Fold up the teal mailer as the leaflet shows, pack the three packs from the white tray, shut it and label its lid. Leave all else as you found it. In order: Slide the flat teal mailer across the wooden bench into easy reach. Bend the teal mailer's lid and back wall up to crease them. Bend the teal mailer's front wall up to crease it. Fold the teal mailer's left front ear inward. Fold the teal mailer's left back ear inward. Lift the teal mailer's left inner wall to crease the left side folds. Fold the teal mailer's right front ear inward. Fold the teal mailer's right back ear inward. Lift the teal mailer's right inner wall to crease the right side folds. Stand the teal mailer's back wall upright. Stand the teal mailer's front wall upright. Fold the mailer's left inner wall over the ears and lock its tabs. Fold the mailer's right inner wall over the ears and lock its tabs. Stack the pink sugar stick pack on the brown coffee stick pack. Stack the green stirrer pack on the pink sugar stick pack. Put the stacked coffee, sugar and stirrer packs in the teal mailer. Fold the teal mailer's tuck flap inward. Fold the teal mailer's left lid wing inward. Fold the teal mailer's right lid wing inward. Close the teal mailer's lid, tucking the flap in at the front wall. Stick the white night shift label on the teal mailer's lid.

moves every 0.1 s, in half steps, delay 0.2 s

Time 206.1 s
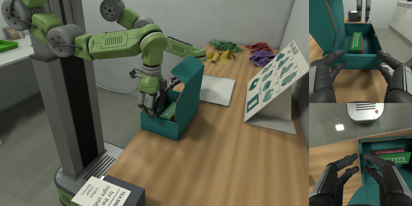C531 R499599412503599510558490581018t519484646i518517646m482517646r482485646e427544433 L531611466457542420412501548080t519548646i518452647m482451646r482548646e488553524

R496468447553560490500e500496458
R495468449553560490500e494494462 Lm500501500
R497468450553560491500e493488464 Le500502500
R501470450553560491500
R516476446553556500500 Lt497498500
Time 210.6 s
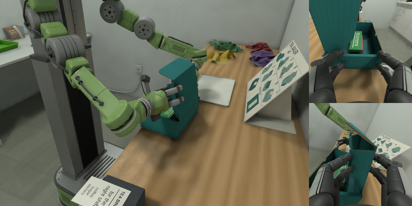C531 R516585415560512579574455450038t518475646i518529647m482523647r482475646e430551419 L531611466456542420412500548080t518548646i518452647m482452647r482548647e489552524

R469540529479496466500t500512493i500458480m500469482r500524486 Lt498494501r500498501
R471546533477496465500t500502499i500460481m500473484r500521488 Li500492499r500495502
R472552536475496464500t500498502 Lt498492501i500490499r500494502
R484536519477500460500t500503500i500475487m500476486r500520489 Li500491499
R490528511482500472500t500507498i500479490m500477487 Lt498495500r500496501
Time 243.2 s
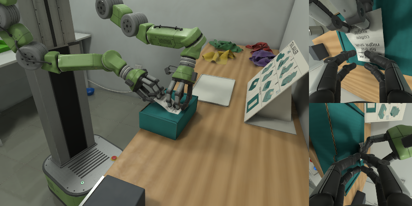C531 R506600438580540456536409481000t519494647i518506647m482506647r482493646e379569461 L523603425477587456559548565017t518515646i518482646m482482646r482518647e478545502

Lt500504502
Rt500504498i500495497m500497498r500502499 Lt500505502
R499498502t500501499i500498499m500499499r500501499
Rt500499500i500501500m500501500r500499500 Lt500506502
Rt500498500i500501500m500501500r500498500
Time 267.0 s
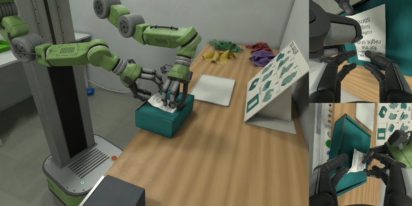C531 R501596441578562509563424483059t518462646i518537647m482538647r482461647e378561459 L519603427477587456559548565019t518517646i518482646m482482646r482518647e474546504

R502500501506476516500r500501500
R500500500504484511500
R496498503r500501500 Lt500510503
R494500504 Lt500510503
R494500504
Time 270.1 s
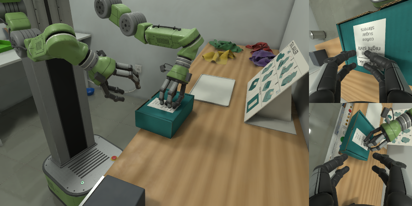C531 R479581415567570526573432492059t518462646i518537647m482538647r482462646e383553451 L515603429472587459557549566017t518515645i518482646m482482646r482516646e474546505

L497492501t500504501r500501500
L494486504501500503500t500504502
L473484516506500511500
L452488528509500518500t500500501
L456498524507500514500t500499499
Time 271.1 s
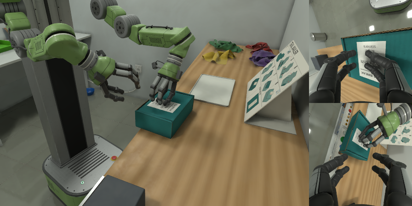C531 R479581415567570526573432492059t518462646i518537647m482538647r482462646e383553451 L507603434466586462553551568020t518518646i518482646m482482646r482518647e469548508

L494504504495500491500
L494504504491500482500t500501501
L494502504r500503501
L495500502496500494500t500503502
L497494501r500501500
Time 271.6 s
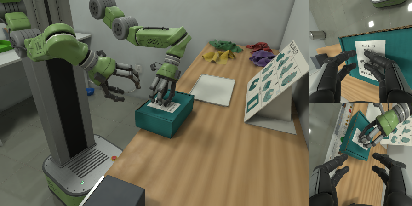C531 R479581415567570526573432492059t518462646i518537647m482538647r482462646e383553451 L507604434474587458557549566017t518515645i518482646m482482646r482517646e466550511

L496486503502500501500t500503502
L489484506507500510500t500503501r500499500
L482486511509500518500t500501500
L482498511507500514500t500499499
L487508509
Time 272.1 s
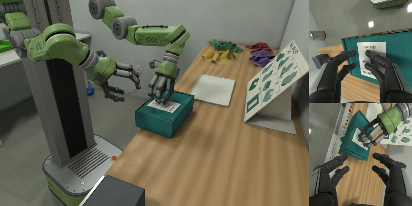C531 R479581414567570526573432492059t518462646i518537647m482538647r482462646e383553451 L505601434470587460556549567021t518519648i518482646m482482646r482518647e465550511

L490516507
L495516502
L497510501
hold
L496504503495500491500
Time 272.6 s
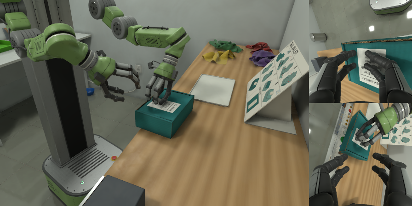C531 R479581415567570526573432492059t518462646i518537647m482538647r482462646e383553451 L503604436467586462553550568019t518518646i518482646m482482646r482516646e466550511

L494504504491500482500r500503501
L494502504492500485500t500502501
Lt500503501
L497494501t500504502r500501500
L500484500
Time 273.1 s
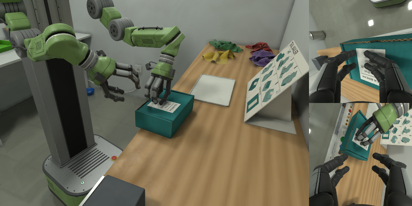C531 R479581415567570526573432492059t518462646i518537647m482538647r482462646e383553451 L502604436474587458558549566017t518516646i518482646m482482646r482518647e461553514

L503468499501500503500t500504501
L507454499502500505500t500501500r500499500
L517440492504500506500t500499499
L524428487
L533416480501500503500
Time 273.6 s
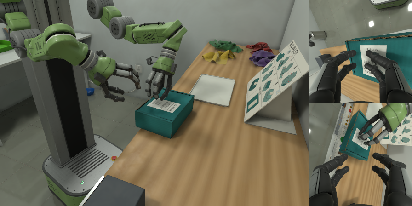C531 R479581415567570526573432492059t518462646i518537647m482538647r482462646e383553451 L504595435472587459556549566021t518520647i518482646m482482646r482518647e464548512

L539416478t500499500
L526444486
hold
hold
L496498503500500500500
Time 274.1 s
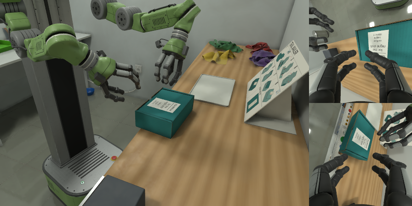C531 R479581414567570526573433492059t518462646i518537647m482538647r482462646e383553451 L511580431471587460556550567020t518518646i518482646m482482646r482518647e472538506

hold
R499502506 L499498502t500503500i500497500m500497500r500503500
R506526534 L502492505t500509500i500492500m500491500r500509500
R514552564 L506482511t500514500i500486500m500486500r500514500
R519564582 L506478516t500517500i500483500m500483500r500517500
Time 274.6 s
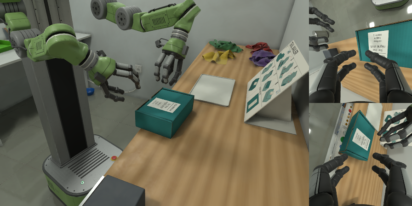C531 R479583417567570526573432492059t518462646i518538647m482538647r482462646e382554453 L511579432471587460555550567026t518521647i518479646m482479646r482520647e472538506

R521562583 L506476516m500487500r500513500
R527558579 L504478515
R533554571 L505478513
R536546559 L506478511
R534538549e505504498 L507476512e508494502
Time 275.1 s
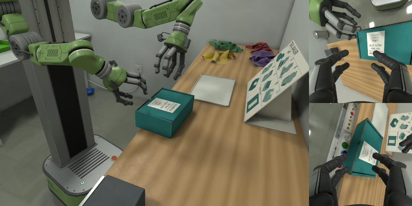C531 R485598436567570526573433492059t518462646i518538647m482538647r482462646e377558458 L513574435471587460555550567058t518538647i518463646m482463646r482537647e472536508

R528530540 L507478514
R521522530 L505480513
R521510512 L500486509
R521502497
R524498487
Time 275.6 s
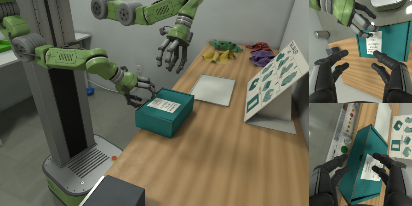C531 R494607446567570526573433492059t518462646i518538647m482538647r482462646e380560458 L515568438471587460555550567059t518538647i518463646m482462646r482537647e474534509

R525498485
R525498485
R519498487
R499492493
R474482499r500501500
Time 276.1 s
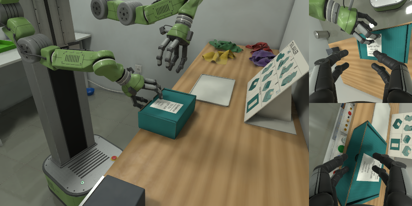C531 R500607443567570526573433492059t518462646i518538647m482538647r482461646e386560456 L515568438471587460555550567059t518538647i518463646m482462646r482537647e474534509

R456470495
R450458485
R454444470
R463432456e495490497
R471428449e504490491
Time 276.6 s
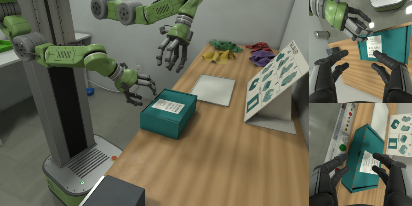C531 R492600440567570526573432492059t518462646i518538647m482538647r482462646e381559457 L515568438471587460556550567059t518538647i518463646m482462646r482537647e474534509

R473430450
R475436455
R477444460
R480452467
R483462474
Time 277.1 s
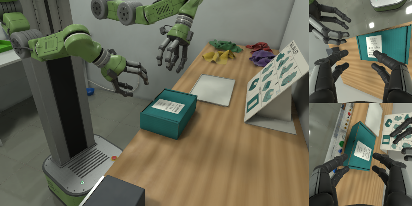C531 R484581427567569526573432492059t518462646i518538647m482538647r482462646e381554455 L515568438470587460555550567059t518538647i518463646m482462646r482537647e474534509

R491478487
hold
hold
hold
hold
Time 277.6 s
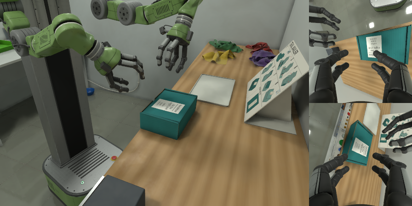C531 R482576423567570526573432492059t518462646i518538647m482538647r482462646e382553454 L515568438471587460555550567059t518538647i518463646m482462646r482537647e474534509

hold
hold
hold
hold
hold
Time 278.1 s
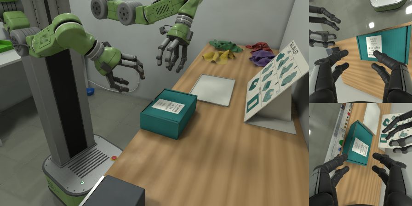C531 R482576423567570526573432492059t518462646i518538647m482538647r482462646e382553454 L515568438471587460556550567059t518538647i518463646m482462646r482537647e474534509

hold
hold
hold
hold
hold
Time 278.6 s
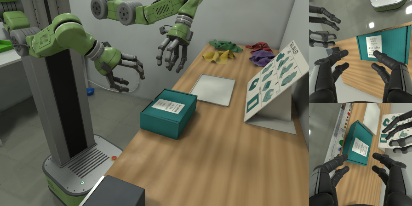C531 R482576423567570526573432492059t518462646i518538647m482538647r482462646e382553454 L515568438471587460556550567059t518538647i518463646m482462646r482537647e474534509

done
